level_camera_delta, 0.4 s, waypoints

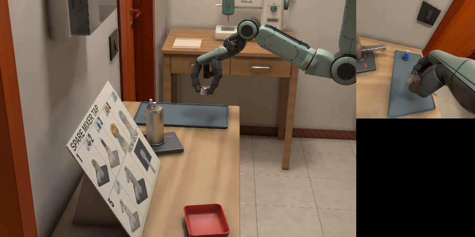R 98 665 1761, -12 98 -18, -84 0 54, 27, tips 20 34 148, 31 80 149, 8 80 149, -13 51 67. Base. Camera 790, 0 41 91, 100 0 0

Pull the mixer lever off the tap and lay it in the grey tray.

R505573507501503500485t503533488i498486496m499484494r500500500 B500500500
